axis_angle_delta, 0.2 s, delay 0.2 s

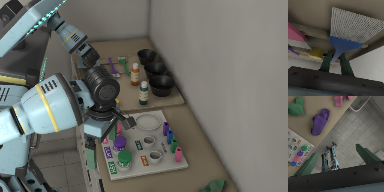R 341 -439 441, 0 0 -100, -42 -91 0, 110. L 226 660 20, -14 69 -71, -98 -20 0, 25. Base. Camera 369 -1248 1194, 7 81 -58, 100 -6 4

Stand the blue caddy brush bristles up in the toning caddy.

right position: 0.0 0.1 0.0
left position: 0.1 -0.1 -0.3; rotation: -0.90 -0.44 -0.01 0.6; gripper: 0.7
base: 0.0 0.0 0.0
